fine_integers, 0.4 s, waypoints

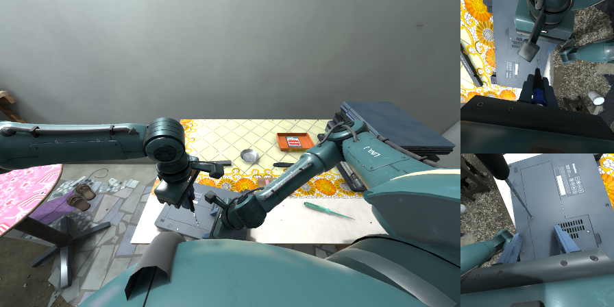R 316 -34 39, 33 47 -82, 82 -57 1, 66. L 338 6 191, 0 1 -100, -80 60 0, 17. Base. Head -20 45. Camera 105 -28 574, 67 -24 -71, -34 -94 0
31639,-3378,3907,-24449,-12812,-7780,6562,33779,615,19149,-13935,28078,67,1658,0,0,0,-3506,7842

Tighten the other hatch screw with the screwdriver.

31713,-3411,3599,-24600,-12788,-7988,6571,33496,607,19180,-25502,18217,91,0,-21,-35,3,-3512,7838
